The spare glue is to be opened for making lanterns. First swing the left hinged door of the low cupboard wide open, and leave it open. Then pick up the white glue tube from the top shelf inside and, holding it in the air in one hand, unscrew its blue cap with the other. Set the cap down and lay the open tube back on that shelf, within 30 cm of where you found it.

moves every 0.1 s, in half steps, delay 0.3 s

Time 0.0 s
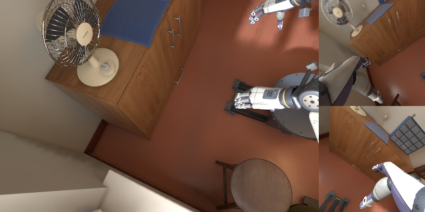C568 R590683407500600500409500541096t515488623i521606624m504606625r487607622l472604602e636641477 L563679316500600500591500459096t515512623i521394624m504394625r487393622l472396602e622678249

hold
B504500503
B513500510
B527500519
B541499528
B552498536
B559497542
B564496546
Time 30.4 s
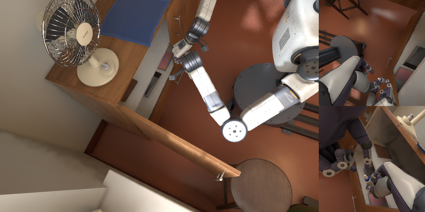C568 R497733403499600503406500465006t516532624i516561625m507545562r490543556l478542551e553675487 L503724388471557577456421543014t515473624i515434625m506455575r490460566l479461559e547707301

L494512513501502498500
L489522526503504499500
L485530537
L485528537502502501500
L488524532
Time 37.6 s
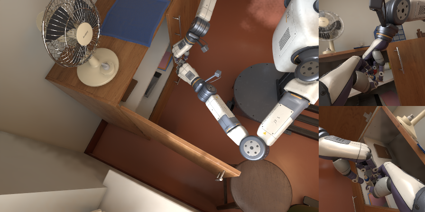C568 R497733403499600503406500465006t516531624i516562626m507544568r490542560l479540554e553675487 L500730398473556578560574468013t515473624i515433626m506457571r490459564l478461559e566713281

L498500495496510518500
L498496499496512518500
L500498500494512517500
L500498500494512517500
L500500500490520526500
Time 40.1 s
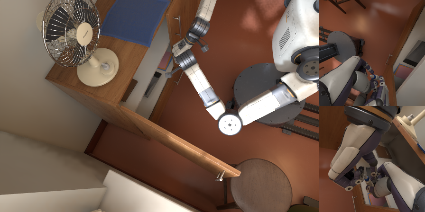C568 R497733403499600503406500465006t516531624i516562626m507544568r490542560l479540554e553675487 L500730397473556579455421541013t515473624i515433626m506457574r490460566l479461559e545711309

Lt500498500i500503500
Lt500496500i500506500
L501502498t500496500
Lt500496500i500506500
Lt500496500i501506500
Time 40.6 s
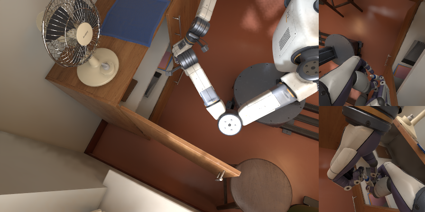C568 R497733403499600503406500465006t516531624i516562626m507544568r490542560l479540554e553675487 L500730397473556578458420542011t515472624i515435626m506457574r490460566l479461559e545711309

Lt500496500i501506500
Lt500499500i500503499
Lt501495498i501507497m500500499r500500499l500500499
Lt501492497i502509496m500500497r500500497l500500497
L502500501505490485500t501491497l501500497
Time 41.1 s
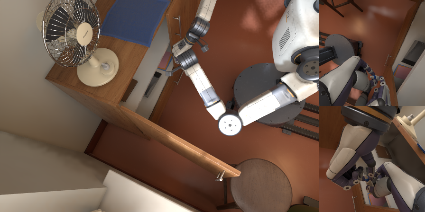C568 R497733403499600503406500465006t516531624i516562626m507544568r490542560l479540554e553675487 L500731397473556578457420542003t515468625i516442627m506457574r490460566l479461559e545711308

L500500500512474464500i501508498m500500497r500500497
L500500500522456442500m500500497r500500497l501499498
L500500500528444423500m500500497l500500498
L500500500531438411500i501509497m500500497r500500497l500500498
L500500500532436409500m500500497l500500498
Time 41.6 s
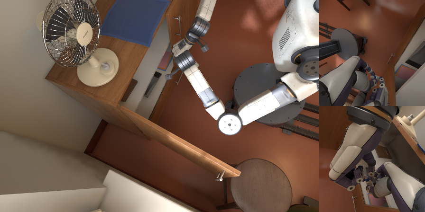C568 R497733403499600503406500465006t516531624i516562626m507544568r490542560l479540554e553675487 L500731397472556578436429528002t515467624i516443626m506457570r490460562l479460556e546713310

L500500500532436409500m500500497r500499497l500499498
L500500500531436411500
L498500499532434409500m500500497r500499498l500499498e548560491
L498502499532434409500
L500502500534434410500
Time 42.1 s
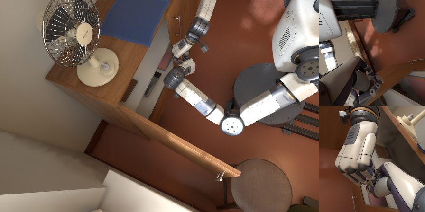C568 R497733403499600503406500465006t516531624i516562626m507544568r490542560l479540554e553675487 L500731397473556578405496470002t515467624i516443626m507456565r490459558l479460553e551722310

L500500500533436412500m500499499r499499499l500499499
L502500501531436411500
L502500501532434409500
L500500500532434409500
L500502500532434409500e566516455
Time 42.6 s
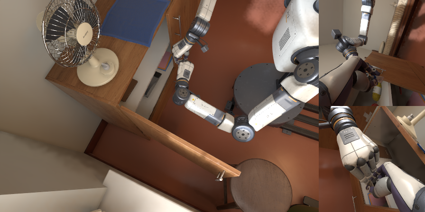C568 R497733403499600503406500465006t516532624i516562626m507544568r490542560l479540554e553675487 L500731397473556578451562439003t515467624i516443626m507456563r490458556l478458551e564734307

L502500501524450432500
L502498501515470461500
L500498500509484480500
L500500500507488485500
L500500500504490486500
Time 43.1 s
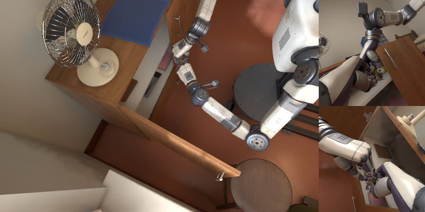C568 R497733403499600503406500465006t516532624i516562626m507544568r490542560l479540554e553675487 L500731397473556578533582453003t515467624i516443626m507455563r490458556l478458551e580740297

L499500502504490486500
L499500502504490486500
L501500503504490486500
L503498503506492487500e464434462
L506492511508496488500e447410463
